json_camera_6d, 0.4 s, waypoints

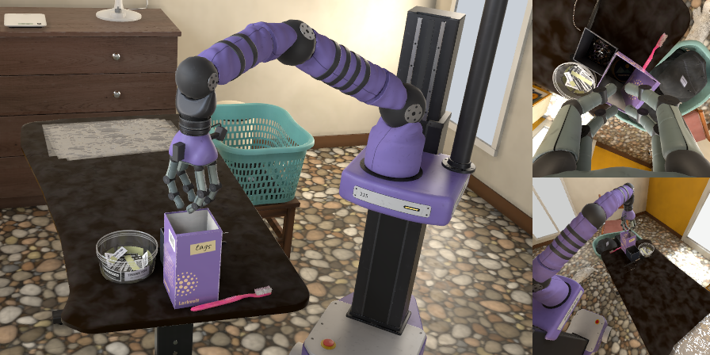R -146 46 1283, -9 90 43, 82 31 -48, 11, tips 19 -14 146, 18 13 146, -18 13 146, -18 -13 147. Camera 824, 8 -90 -43
{"arm": {"position": [-0.146, 0.046, 1.283], "rotation": [0.566, -0.313, 0.763, 0.820, 0.311, -0.481], "gripper": 0.011, "thumb": [0.019, -0.014, 0.146], "index": [0.018, 0.013, 0.146], "middle": [-0.018, 0.013, 0.146], "ring": [-0.018, -0.013, 0.147]}}

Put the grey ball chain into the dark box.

{"arm": {"position": [-0.146, 0.040, 1.280], "rotation": [0.566, -0.314, 0.762, 0.820, 0.311, -0.481], "gripper": 0.011, "thumb": [0.019, -0.014, 0.146], "index": [0.018, 0.014, 0.147], "middle": [-0.018, 0.014, 0.147], "ring": [-0.018, -0.013, 0.146]}}
